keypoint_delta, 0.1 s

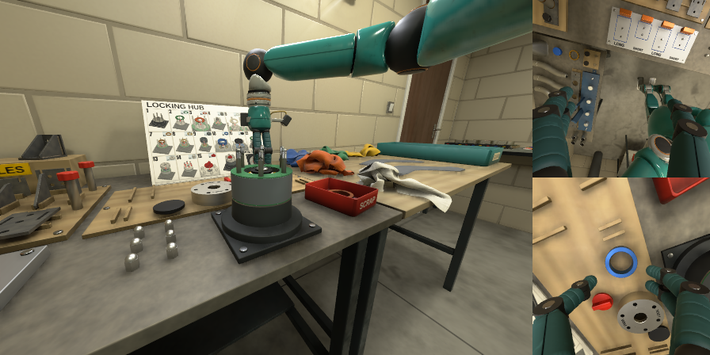R -19 92 470, 0 100 0, 20 0 -98, 68, tips 0 -43 146, 12 42 147, -12 42 146. L -460 -245 -172, 0 100 0, 77 0 64, 126, tips 0 75 145, 12 -74 147, -12 -74 147. Base. Head -40 15. Camera 1018, 0 26 97, 100 0 0

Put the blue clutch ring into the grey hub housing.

R501513501499500504501500496t500500500i500501500m500500500 L500500500 B500500500
